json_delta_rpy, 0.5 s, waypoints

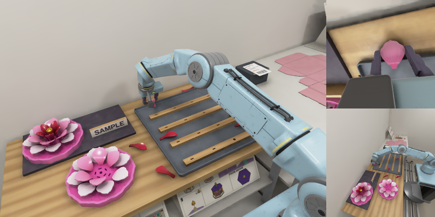R 814 106 26, 31 3 -95, 3 -100 -2, 49. Base. Camera -27 386 615, 74 -32 -59, -45 -89 -8

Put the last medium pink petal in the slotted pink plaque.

{"arm": {"position": {"x": 0.3, "y": -0.1, "z": 41.0}, "grip": 0.54}, "base": {"forward": 0.0, "left": -0.1, "turn_left": 0.0}}
